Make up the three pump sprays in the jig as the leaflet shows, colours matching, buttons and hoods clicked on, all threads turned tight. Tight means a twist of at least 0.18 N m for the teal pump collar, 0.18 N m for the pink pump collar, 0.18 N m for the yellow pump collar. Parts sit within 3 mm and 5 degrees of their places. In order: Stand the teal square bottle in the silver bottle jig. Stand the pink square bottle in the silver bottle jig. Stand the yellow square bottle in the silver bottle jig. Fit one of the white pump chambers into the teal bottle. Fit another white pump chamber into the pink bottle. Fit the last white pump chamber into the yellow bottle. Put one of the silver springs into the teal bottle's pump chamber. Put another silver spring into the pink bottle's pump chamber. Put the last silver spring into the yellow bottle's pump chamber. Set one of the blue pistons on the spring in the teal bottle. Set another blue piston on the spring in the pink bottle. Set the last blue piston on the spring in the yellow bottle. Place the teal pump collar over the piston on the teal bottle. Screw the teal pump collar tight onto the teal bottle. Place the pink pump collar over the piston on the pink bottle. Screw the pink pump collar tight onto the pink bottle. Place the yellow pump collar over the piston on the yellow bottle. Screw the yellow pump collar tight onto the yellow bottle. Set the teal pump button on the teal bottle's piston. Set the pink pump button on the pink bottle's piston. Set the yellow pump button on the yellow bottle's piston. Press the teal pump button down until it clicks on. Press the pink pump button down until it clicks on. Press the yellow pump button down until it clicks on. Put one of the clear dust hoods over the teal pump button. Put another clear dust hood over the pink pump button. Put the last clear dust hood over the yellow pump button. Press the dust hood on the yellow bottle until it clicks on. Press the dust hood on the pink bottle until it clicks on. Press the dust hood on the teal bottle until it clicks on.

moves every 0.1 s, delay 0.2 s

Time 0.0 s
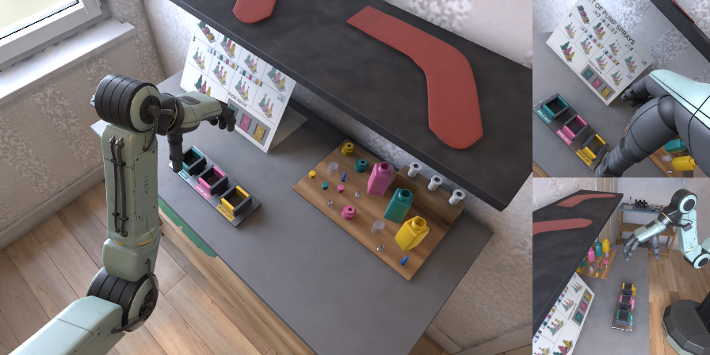C557 R463650373500600500551500586115t519487648i527625649m505626650r484626645e436662296

hold
Rm500498500
Ri497500500m500477498r500488501
Ri495500500m501448482r500451492
Ri493500499m502437455r502431465
Rm502456451r503443438
Rm502482467r504475447
Rm501496487
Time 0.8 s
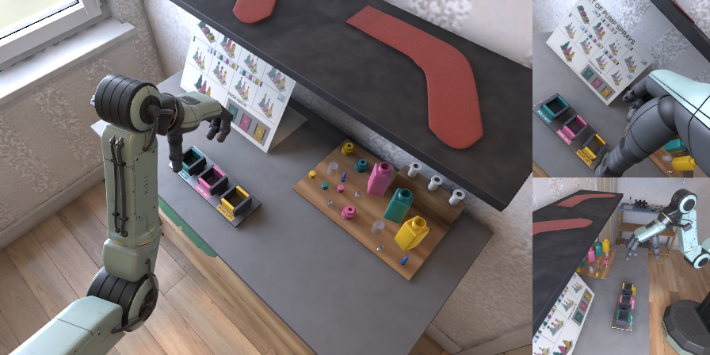C557 R463650373500600500551500586086t519487647i521622649m506561616r484561621e436662296

Rm500499493r500500492
Ri500501500m500500494
R503507494t500503501i500497500
R507517484t500507501i500493500
R511526475500499500500t500510501i500491500
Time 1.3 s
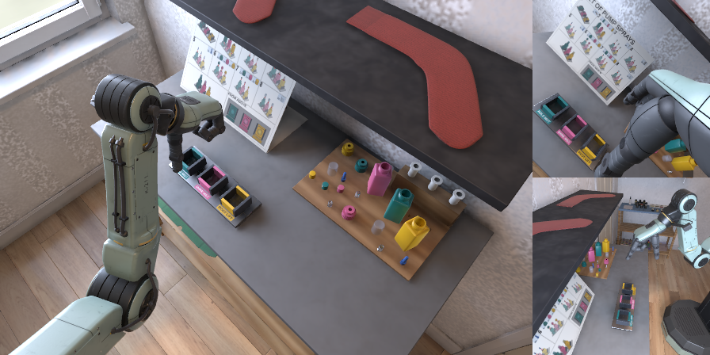C557 R463650373500600500551500586081t520487648i520621650m508553590r487548580e436663295

R512530468t500510500i500491500
R511532464499499500500t500510500i500491500
R510532463499499500500t500510500i500490500
R507530462t500511500i500489500
R505528460499499500500t500511500i500495500
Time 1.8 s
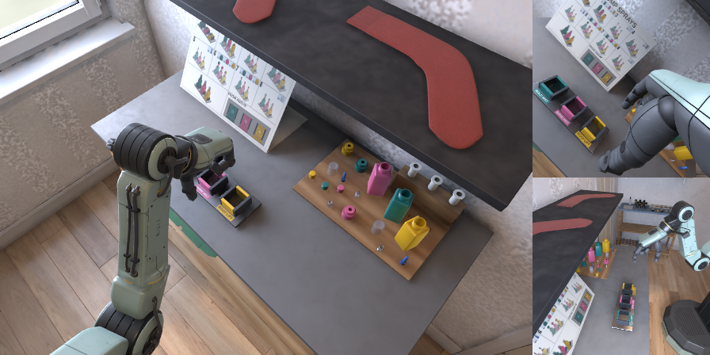C557 R468665357500600500550500587058t520502649i520606650m508553590r487548580e437678278

R503527458t500510500i500495500
R501526457500499500500t500503500i500494500
R498523456t501519498i502477497m500500497r500501497
R496521455499499501500t500501500i500499500m500499500r499500500
R495517460499499501500t499498500m500500501r500500501
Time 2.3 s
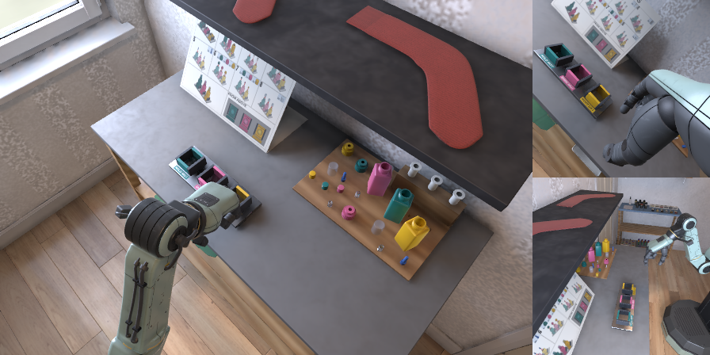C557 R470681334501600500548499588038t520516649i520593650m508553589r487548580e431691255

R494513468
R496508480499499500500
R498504492
R500501499
hold
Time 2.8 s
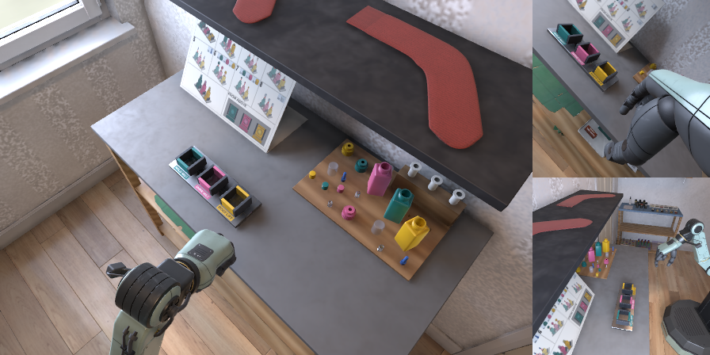C557 R467688316500600500546500589037t519518649i520594650m508552590r487549580e426696241

hold
R500497500
R500491500e499492499
R500484500e498482498
R500477500e500478499
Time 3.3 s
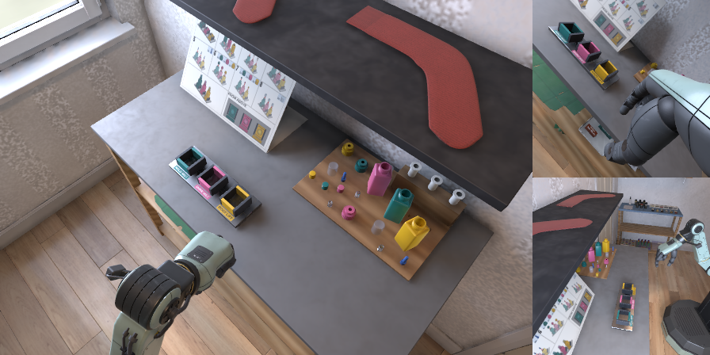C557 R467687316500600500546500589037t519518649i520594650m508552590r487549580e426694242

R500473500e502478503
R500474500e502478503
R500477500e501479501
R500480500e499480499
R500481500e499480498
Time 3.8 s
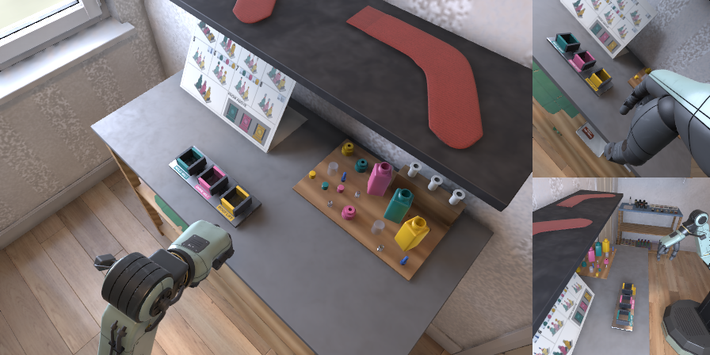C557 R468674316500600500547500589037t519518649i520594650m508552590r487549580e427681243

R500485500e496481495
R500493500e496489495
hold
hold
hold
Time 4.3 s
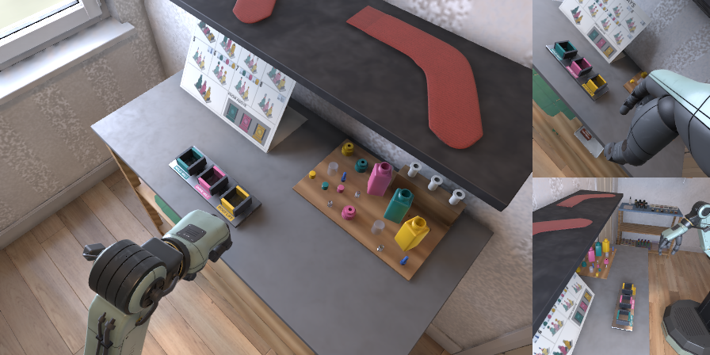C557 R468666316500600500547500589037t519518649i520594650m508552590r487549580e426674242

hold
hold
B500500493
B500500480
B500500465
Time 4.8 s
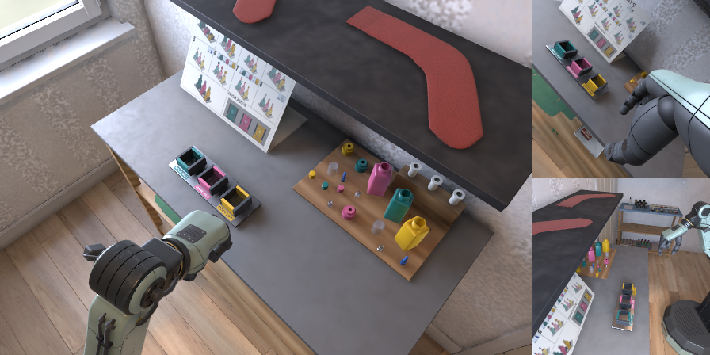C557 R468666316500600500547500588037t519518649i520594650m508552590r487549580e426674242

R501499499 B500500455
B500500453
R501500499 B500500457
R500500500 B500500467
B500500482
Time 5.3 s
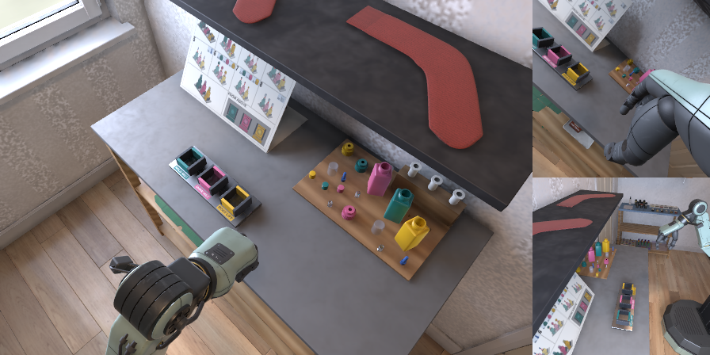C557 R483666305500600500559500581037t519518649i520594650m508552590r487549580e431674237

R499500501 B504500493
R499500501 B513500492
B525500482
B536499473
B545499466
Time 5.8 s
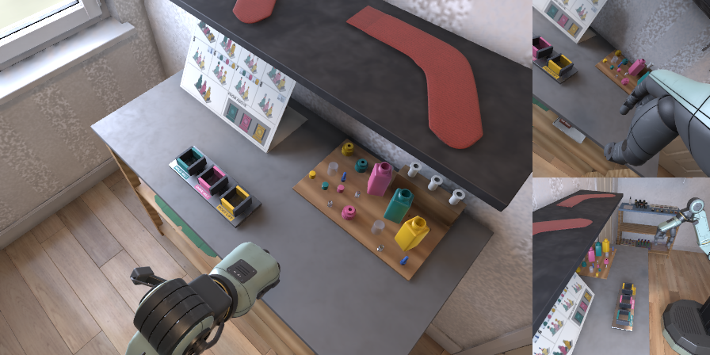C557 R491666302500600500564500577037t519518649i520594650m508552590r487549580e437674240

B551498462
R501500500 B554498460
B553498461
B549498464
B543499468
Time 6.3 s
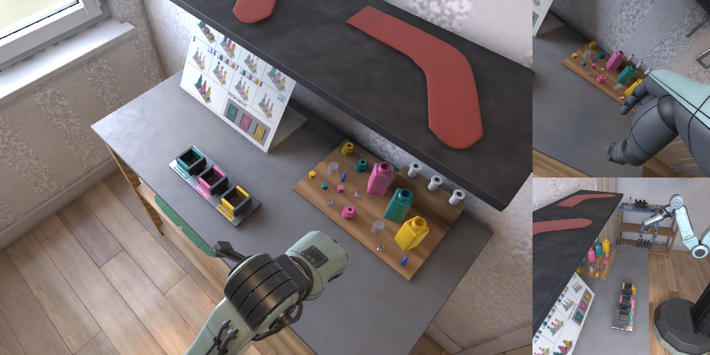C557 R524666308500600500574500567037t519518649i520594650m508552590r487549580e461674254

B534499476
B523499483
B511500492
R497498499
hold
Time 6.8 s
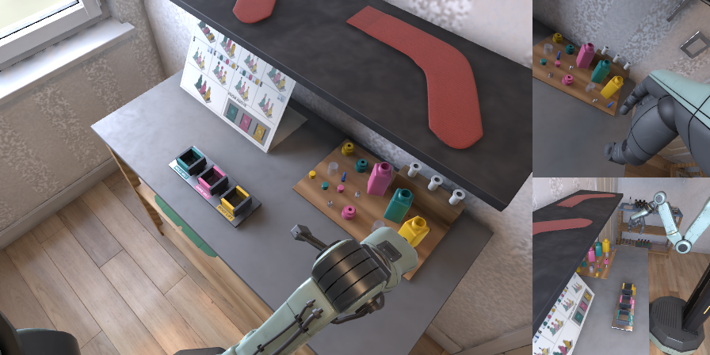C557 R546667309499600499580501560037t519518649i520594650m508552590r487549580e476674260

hold
hold
hold
hold
hold
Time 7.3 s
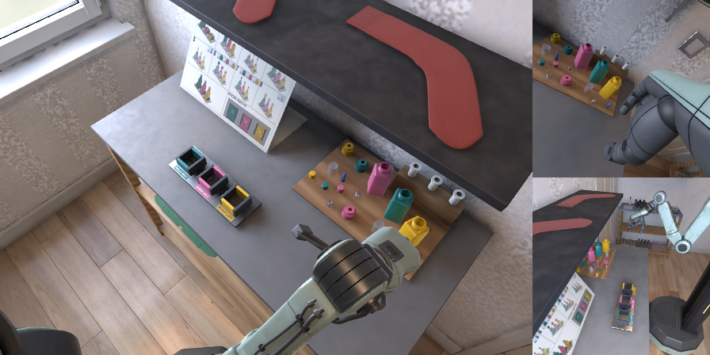C557 R546666309500600500580500560037t519518649i520594650m508552590r487549580e476674260

R509508510502498502500
R521517521504496504500
R530523527506493507500
R534525530508490509500
R533525530510490509500
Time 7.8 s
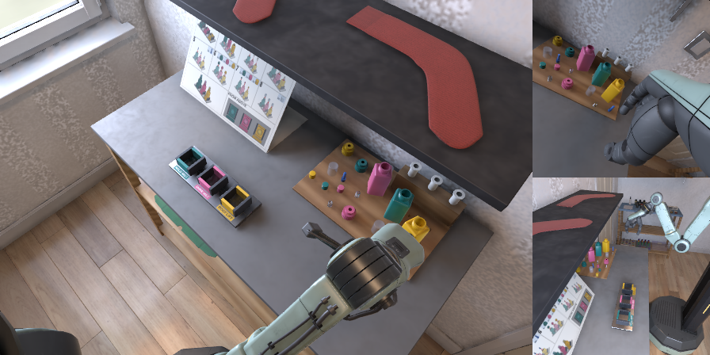C557 R550670314497600502578501562037t519517649i520594650m508552590r487549580e479673261

R530523529510491508500
R528520527509491508500
R527518527509492507500
R526516527508492507500
R525510528508493507500
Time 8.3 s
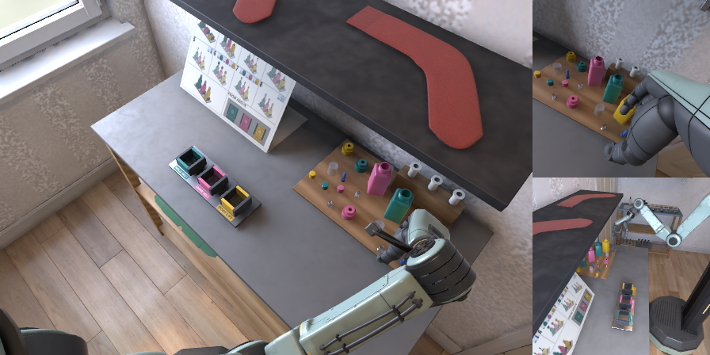C557 R568683332476596516564504577037t519517649i520594650m508552590r487549580e497666266

R524504530508493506500
R522501531507494505500
R519498532506495505500
R517497532505495504500
R516497532504496503500
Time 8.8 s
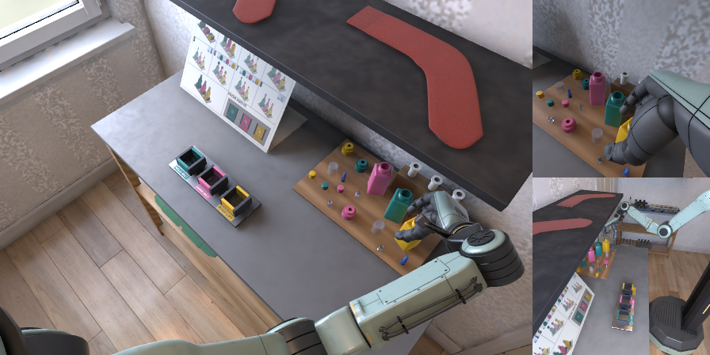C557 R579687346462590523553501585037t519517649i520594650m508552590r487549580e512656272

R514500531503497502500
R510502526503498501500
R505502514
R502500504
R500499500500501499500
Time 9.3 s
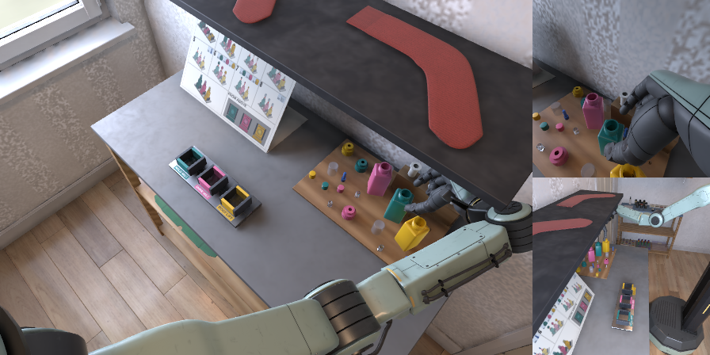C557 R587687363454585525546499589037t519517649i520594650m508552590r487549580e525641282

hold
hold
hold
R496507502500501500500
R492514503500502500500
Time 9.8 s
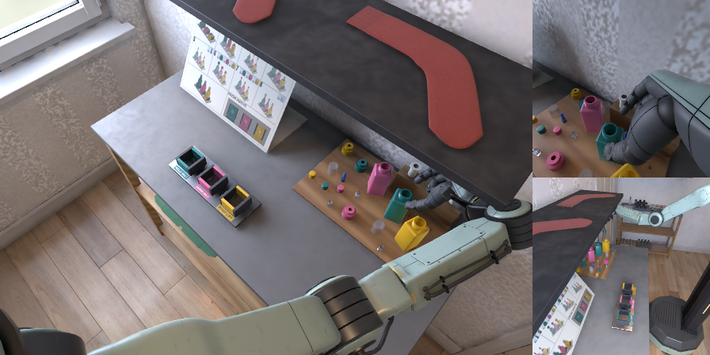C557 R587687364455585526547498588037t519517649i520594650m508552590r487549580e525641282

R492518502
R494518502
R497515501
R499511500
R500505500
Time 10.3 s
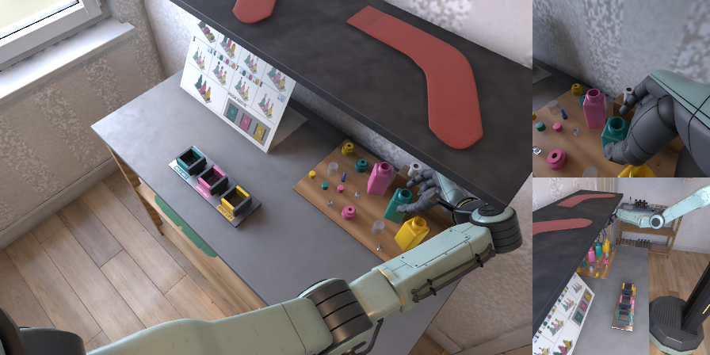C557 R584695365455585527548498587037t519517649i520594650m508552590r487549580e522644282

hold
hold
Rt501505500i500497500
Rt501506500i500495500
Rt500506500
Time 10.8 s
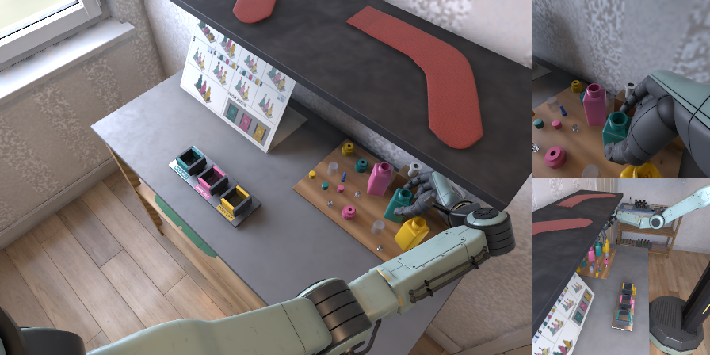C557 R584697365455585527548498587037t519518649i520594650m508552590r487549580e522644282

Rt500504500i500495500
Rt500503500i500495500
Rt500503500i500495500
Rt500504500i500495500
Rt500501500i500498500
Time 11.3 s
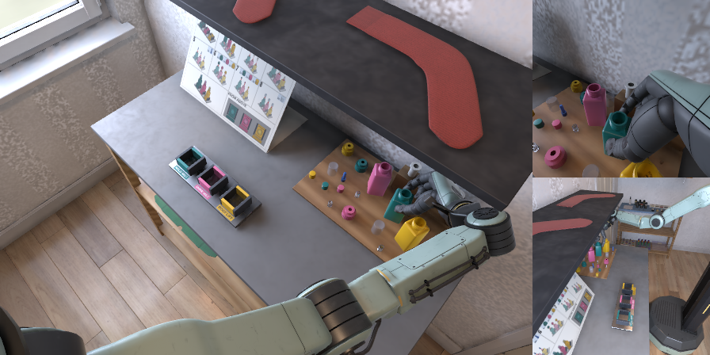C557 R584697365455585527549498587026t520525649i520587650m508552590r487549580e522644282

Rt500504499i500495499m500500498r500500498
Rt501508498i501491498m500499496r500500496
R498494500t501510498i501490498
R495484501t500511498i501490498m500500496r500500496
R486479504500501500500m500500496r500500497
R473482508m500500496r500500497
R463487512499501500500t501510498m500500496r500501497
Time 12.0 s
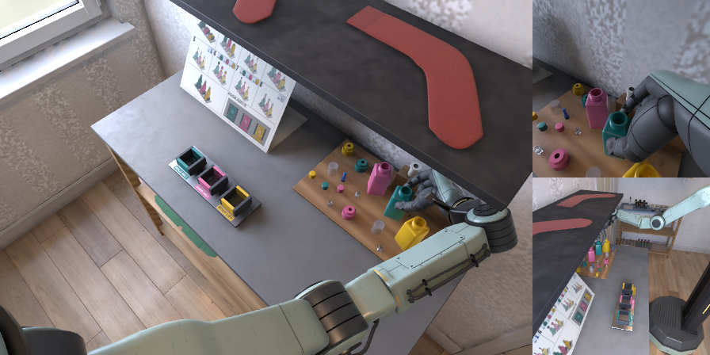C557 R581691366455585527549498587023t519526648i520585650m508552584r487549574e519647282

R457491518498502500500
R455495522498502500500m500500496r500501497
R454499525498502501500
R454502525498503501500m500501497r500501497
R452503520498503500500
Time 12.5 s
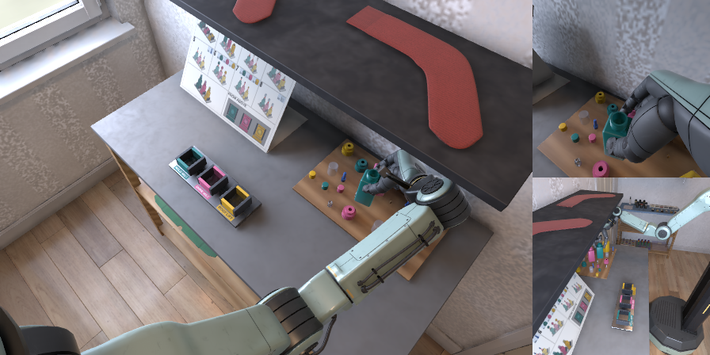C557 R561687374457586526552500585023t519526648i520585650m508552578r487550570e506656282

R449502515498502500500
R448499512498502500500t501510499m500501499r499501499
R449498512498503500500
R450497514498503500500
R450497516498503500500
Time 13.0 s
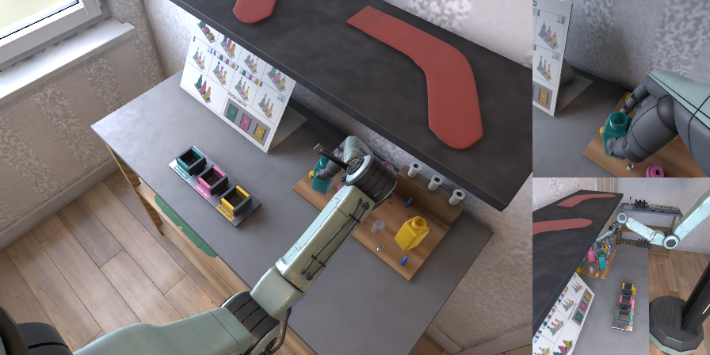C557 R533688384459588525557504582024t519526648i520585650m508554576r486551567e489665283

R450496516498503500500
R450496516498503501500
R450496516498503501500
R450496516497503500500
R450496516497503500500
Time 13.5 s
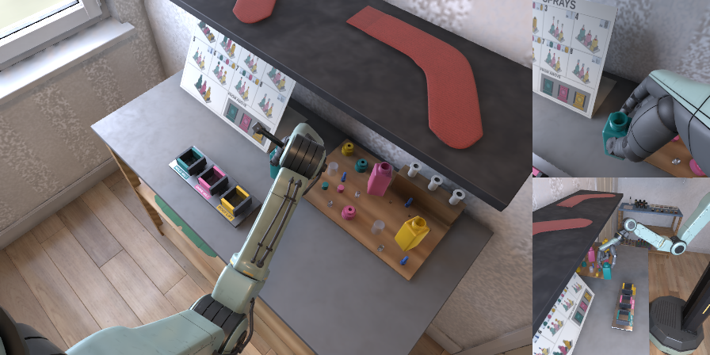C557 R503686394461589524563507577024t519526649i520585650m508554575r486552567e473669284

R450495517498503500500
R450496517498502500500
R450496516498503500500
R450497516497503500500
R450497517497503500500
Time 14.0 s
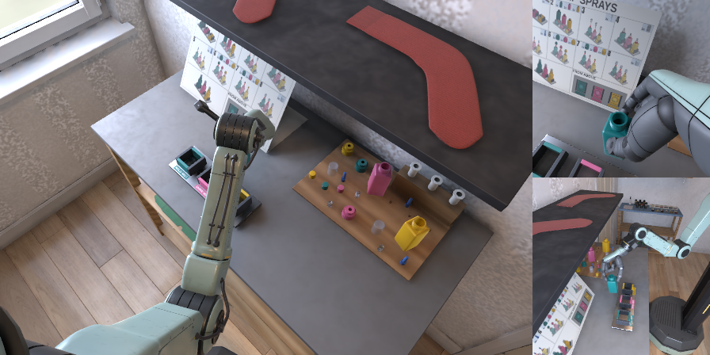C557 R475684403463590522568510573024t519526649i520585650m508554575r486552567e464668289

R450498517498503500500
R452501515498503500500
R459505513
R470506510
R485504504
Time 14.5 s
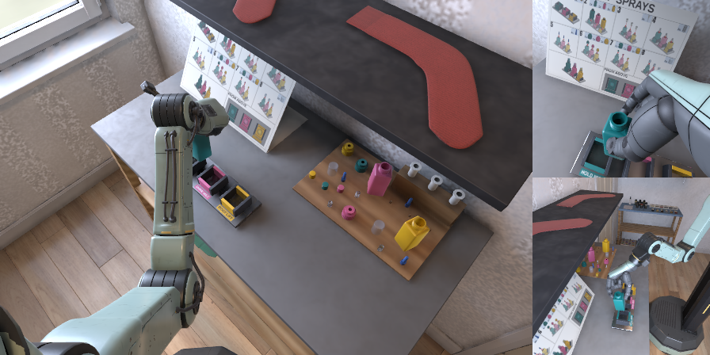C557 R451683411464591520571513569024t519526649i520585650m508554575r486552567e455665296

hold
hold
hold
R499500500500499500500
R498501499
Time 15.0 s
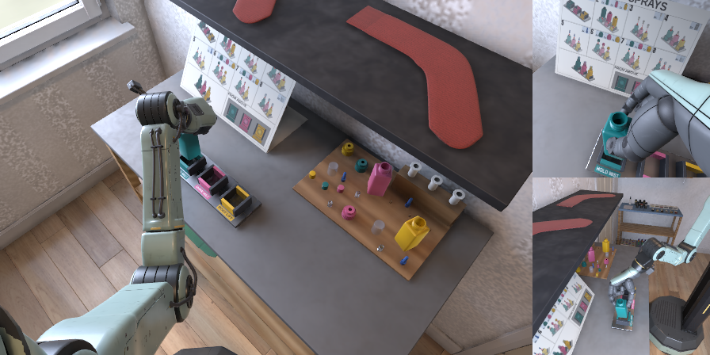C557 R445685412464591520571513569024t519526649i520585650m508554575r486552567e452664298

R498503498500499500500
R499505498500498500500
R500505499
R500504501
R500503504
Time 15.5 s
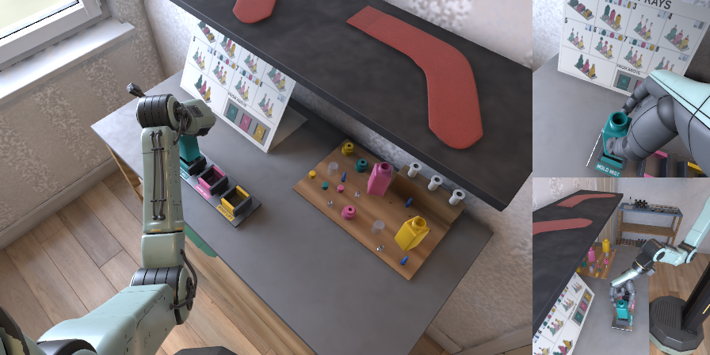C557 R444687412464591519569513571024t519526649i520585650m508554575r486552567e452664297

R500502506
R500503504
R500505500502501500500
R501508494506501499500
R501511489509500499500
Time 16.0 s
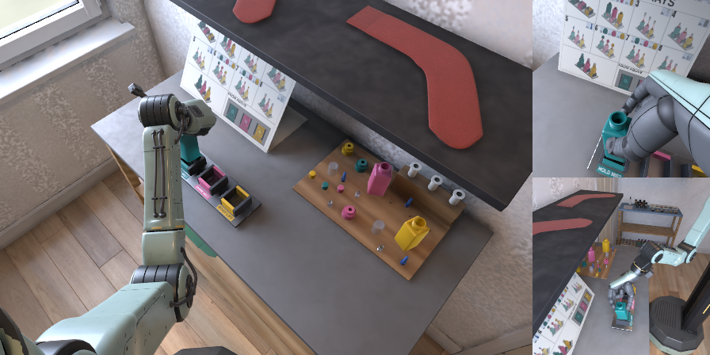C557 R444689413463591520570513570024t520526649i520584650m508554575r486552567e452664297

R501514485513500500500
R501515484515500500500
R500511489510500500500
R499506496
R500503500
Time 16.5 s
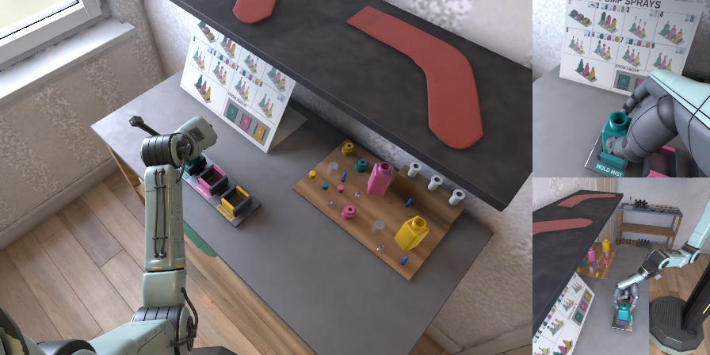C557 R444695407464586537570499572024t520526649i520584650m508554575r486552567e453672279

hold
R500500500
hold
hold
hold
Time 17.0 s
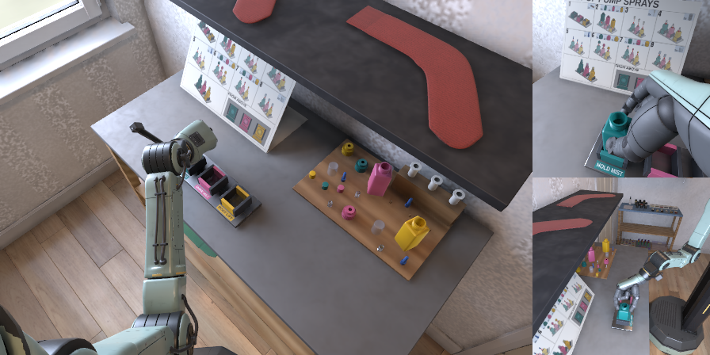C557 R444696407464585537570498572024t520526649i520584650m508554575r486552567e453672279

R500501500t500505499i501495499
Rt499500500i500499500
Rt500499500i500501500
hold
R500500500t500499500i500501500
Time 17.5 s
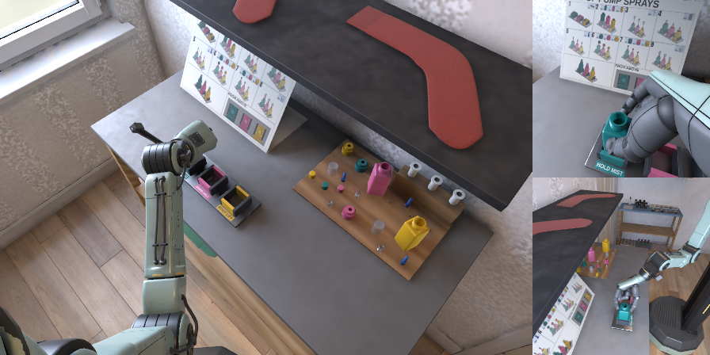C557 R444696407464585537570498572025t519525649i520585650m508554575r486552567e453672279

R500497500i500501500
R501487499t500495500i500505500m500500501r500500501
R503477497t500493500i500508500m500499506r500498505
R514477492500503500500m500498509r501497508
R527482488500506500500t500497500m500498509r501497508
R540490487499509500500m500500507r500499506
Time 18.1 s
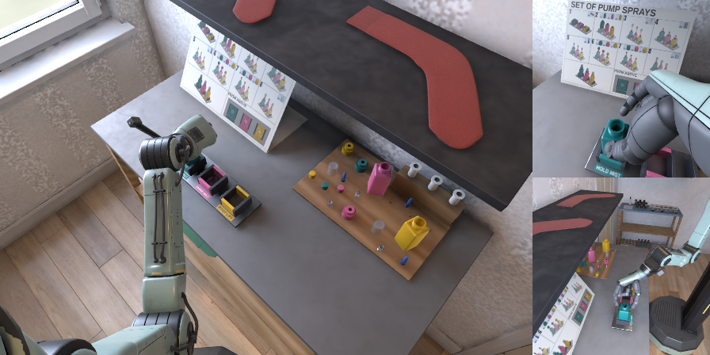C557 R447688406465585538571498570036t519518649i520594650m508552581r486549572e453672279

R547494488499512500500m500501505r500500504
R550497489500513500500
R550499490500513500500
R551500490500513500500r500500501
R551500491500513499500
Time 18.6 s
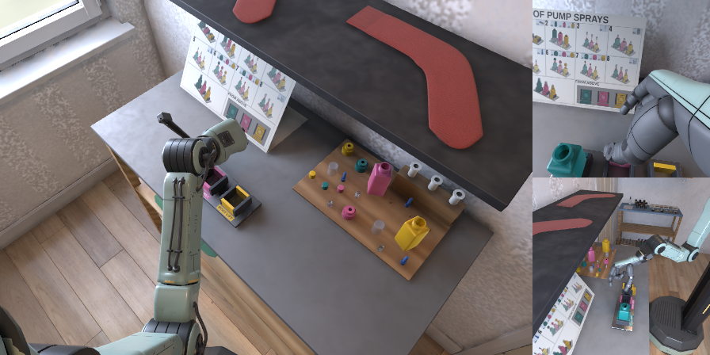C557 R472685399473585545584499554037t519517649i520594650m508553589r487548579e458673276

R551500491500513499500
R551499491500513499500
R551499491500513499500
R550500491500513500500
R550500491500513500500
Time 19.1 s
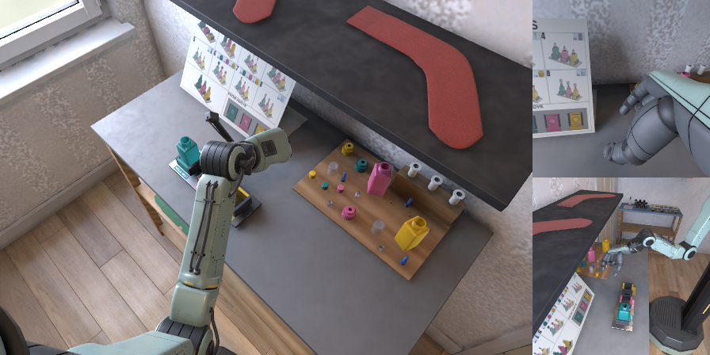C557 R501684394485585550595498532037t519517649i520594650m508553589r487548580e463673276

R551500491500513499500
R551500491500513499500
R550500491500513499500
R550499491499513499500
R550499491499514500500
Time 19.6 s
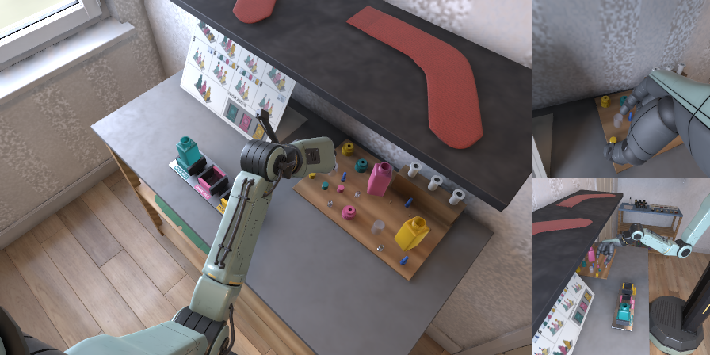C557 R530684389497585553600498508037t519517649i520594650m508553589r487548580e469671280

R551499491500514500500
R551500491500513499500
R550501492500513499500
R549501492500512499500
R542502493500508499500
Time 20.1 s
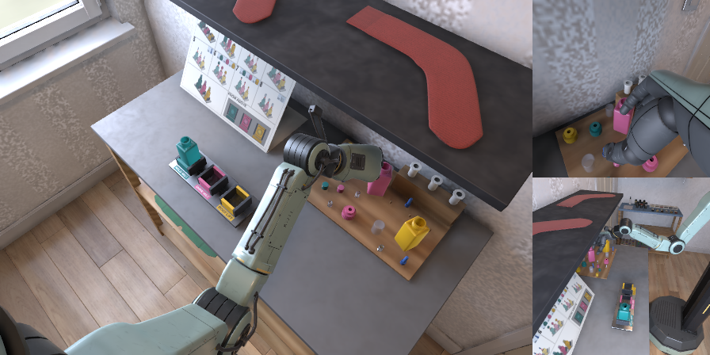C557 R559685384510585551599499483037t519517649i520594650m508553589r487548580e479666287

R532504495
R518503497
hold
hold
hold
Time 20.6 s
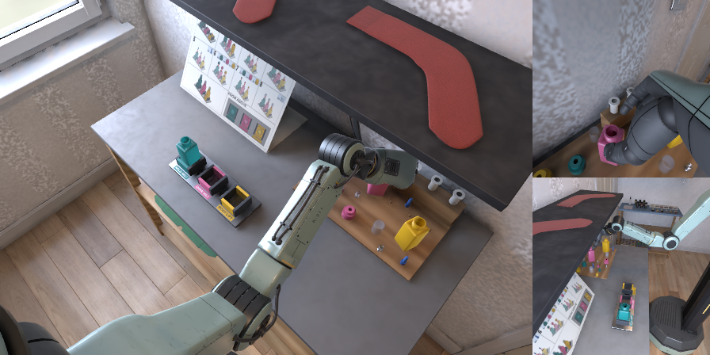C557 R573686382514585550597498476037t519517649i520594650m508553589r487548580e486663290

hold
hold
R500508503
R501516506500499500500
R501521506
